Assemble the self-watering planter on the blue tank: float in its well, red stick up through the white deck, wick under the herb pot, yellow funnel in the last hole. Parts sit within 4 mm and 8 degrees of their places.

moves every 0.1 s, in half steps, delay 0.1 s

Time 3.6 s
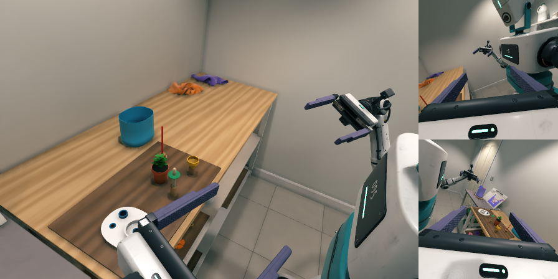C535 R592578394412508453453468583128e676635392 L523574304571507570569505428128e518623226

hold
B505500503
B517500512
B532501522
B545501530
B552501535
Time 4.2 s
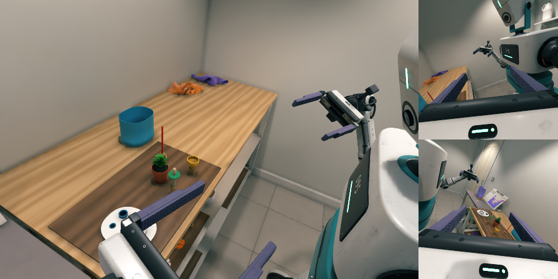C535 R576578399415508448448468580128e660635402 L513574305567507574574505433128e513623227

R498500501 B553502537
L499500498 B548502533
B538501526
B524500517
L504498501
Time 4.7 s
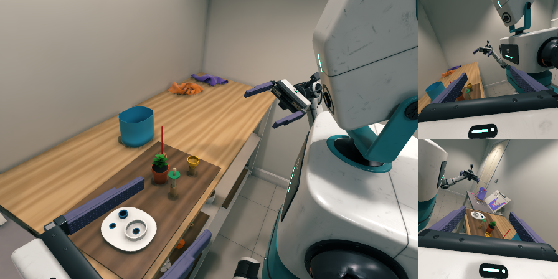C535 R544578407421508439439469573128e628635419 L492575306558507581581505441128e501623228

hold
hold
hold
hold
hold
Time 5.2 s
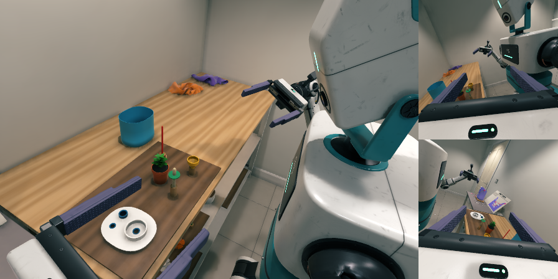C535 R545578407421508439440468573128e629635419 L493574306558507581581505441128e502623228

R498502501500500500496
R488508501499502498500
R472518505499506496484
R451532509500510492500
R430544510499512488485
R418552511498516486500
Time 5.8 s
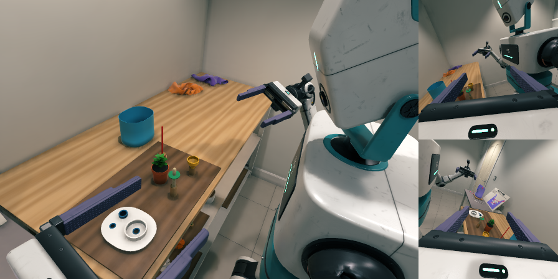C535 R537583408419512443442471576102e628635419 L493574306558507581581505441128e502623228

R410554513498518486487
R407552514498518486500
R405546517498520484489
R410538518496528478500
R418530518496536470491
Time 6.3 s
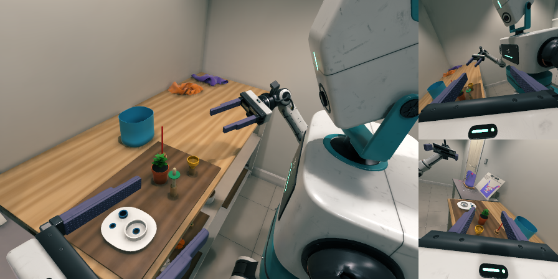C535 R514596411414521454450480584074e626632425 L493574306558507581581505441128e502623228

R432518516496536470500
R444508515497534472500e461412581
R452504515497534474491e450406575
R458500515496532476500e426442550
R465494515497528480500e402488522
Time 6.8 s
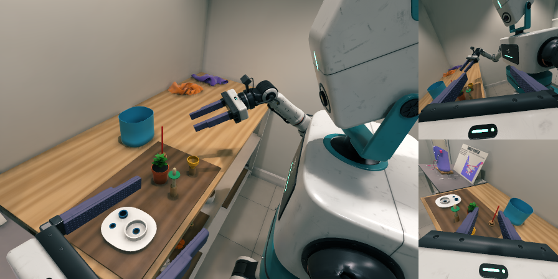C535 R494601415413546484478494597056e611609448 L493575306558507581581505441128e502623228

R466490513497524480500e386508505
R462492512496528476491e362508493
R450490513496536470500e337484485
R445490512497534472500
R447498510499522482500
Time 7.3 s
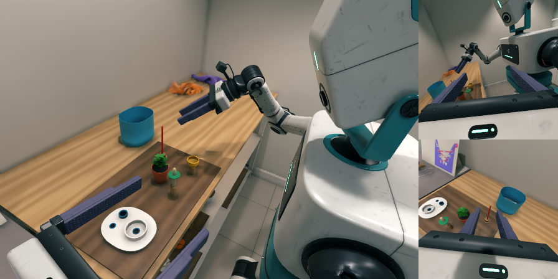C535 R482599418425566505506500600047e573606446 L493574306558507581581505441128e502623228

R458510507500510492500
R474520505
R488520503
R496510501
hold
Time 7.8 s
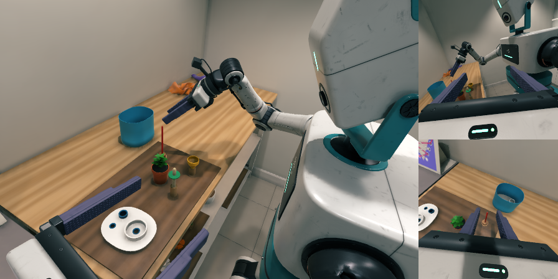C535 R474602420430570510514500599047e568606444 L493574306558507581581505441128e502623228

R500500500
hold
hold
hold
R496512501500500500493
R488526501500500500482
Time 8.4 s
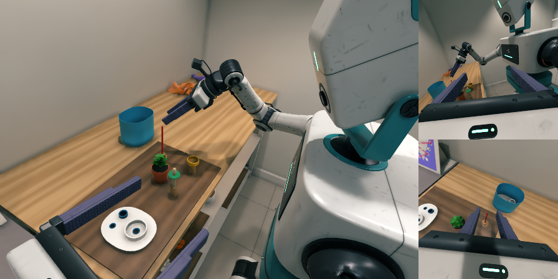C535 R474603420429570510514500599047e568606444 L493574306558507581581505441128e502623228

R482544501
R478556502500500500476
R478552504
R484542500500500500500
R487530499
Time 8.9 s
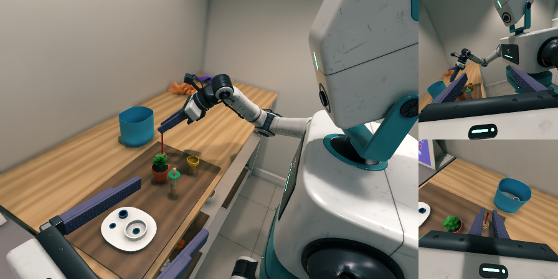C535 R469616420430570510514500599023e571612442 L493574306558507581581505441128e502623228

R492522500
R496512501
hold
hold
R500498500500500500476
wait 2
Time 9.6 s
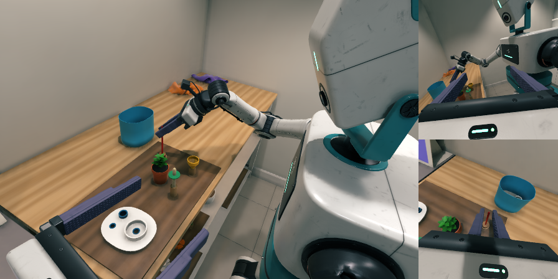C535 R467619421430570510514500599023e571613442 L493574306558507581581505441128e502623228

hold
hold
hold
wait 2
R500486500
R500468500
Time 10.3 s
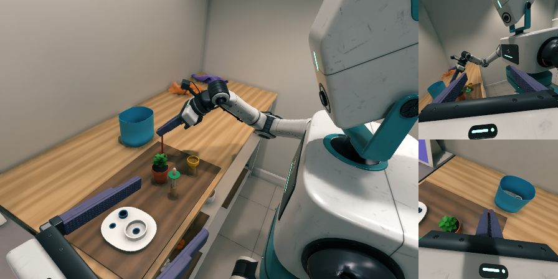C535 R467619420430570510514500599004e571613442 L493574306558507581581505441128e502623228

R499444502500504500500
R494424508500506500500
R488410516499512498500
R481406522499516498500
R481416522500516500500e456434499
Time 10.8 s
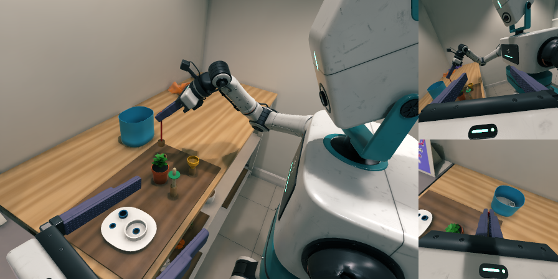C535 R466602422430571513519500598004e562604442 L493574306558507581581505441128e502623228

R484430519501514502500e471440501
R490450515501510502500e484454502
R492470510501506502500e490466501
R495486505e496482501
hold
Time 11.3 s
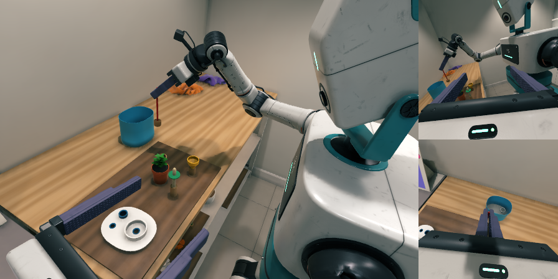C535 R462585427432570521530500595004e554589442 L493574306558507581581505441128e502623228

hold
hold
R493500512
R482500525
R469500546
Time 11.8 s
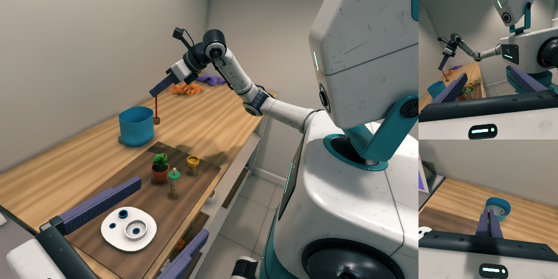C535 R460585430432570521530500595004e554588442 L493574306558507581581505441128e502623228

R456500561500502500500
R447500574
R442500579501500502500
R441500584
R443502581
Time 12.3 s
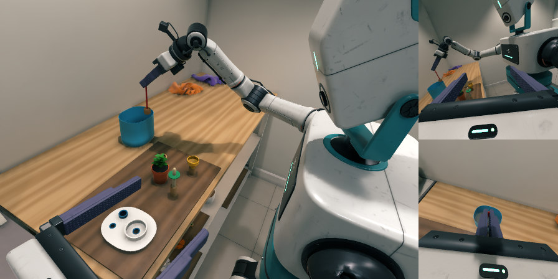C535 R447585448433571521530501595004e551585441 L493574306558507581581505441128e502623228

R450516569
R460532554
R476554533
R488572518
R496576507
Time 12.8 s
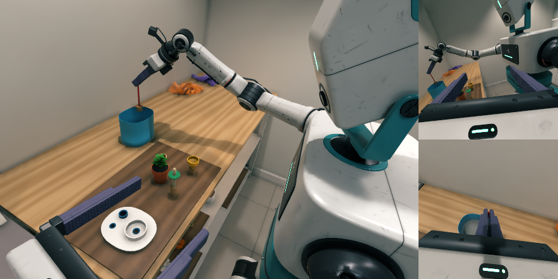C535 R436594462432571521530501595004e547582437 L493574306558507581581505441128e502623228

R500572500
R499556498
R500540500
R502528499
R500524500
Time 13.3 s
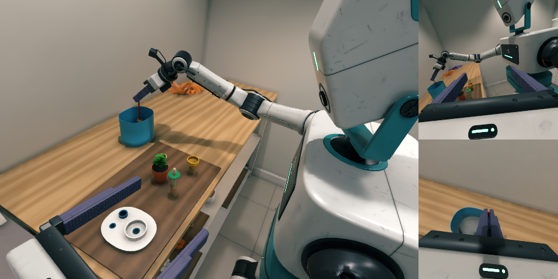C535 R436611463432570521530500595004e551592438 L493574306558507581581505441128e502623228

R500518500
R500518500
hold
hold
R500502500499500498519
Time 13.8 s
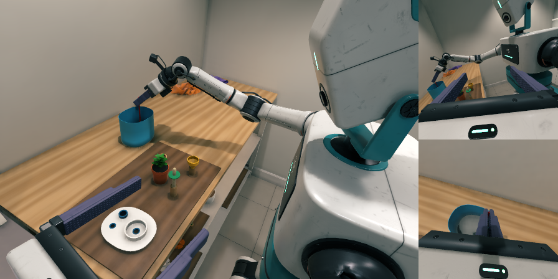C535 R436614463432570521530501595004e552594438 L493574306558507581581505441128e502623228

hold
R499502498500500500500
hold
hold
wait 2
R510488497
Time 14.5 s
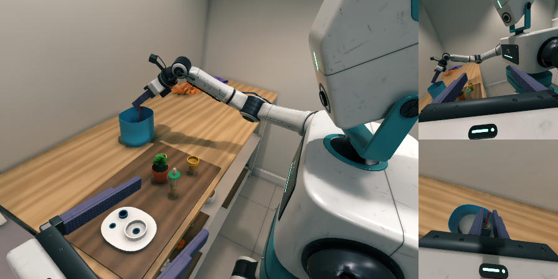C535 R436614462432571521530500595023e551594438 L493574306558507581581505441128e502623228

R523476492e513504509
R541460483e522506515
R554450469500500500503e533500522
R558456444499494498500e532502520
R551472418499486498509
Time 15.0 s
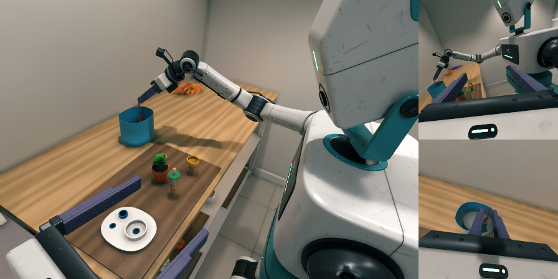C535 R446605457432570521530500595023e558595443 L493574306558507581581505441128e502623228

R538490401499476496500
R529504391501468496516
R521516385501464496500
R518522386500462494507
R516524386498462494500
